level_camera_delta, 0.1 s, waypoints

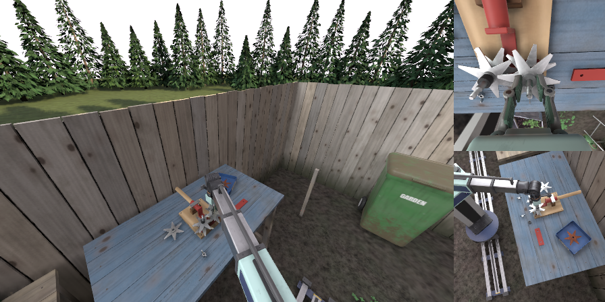R -76 741 620, 0 100 0, 69 0 72, 27. Base. Camera 840, 0 48 88, 100 0 0

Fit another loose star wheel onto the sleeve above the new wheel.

R500500500500500500519 B500500500
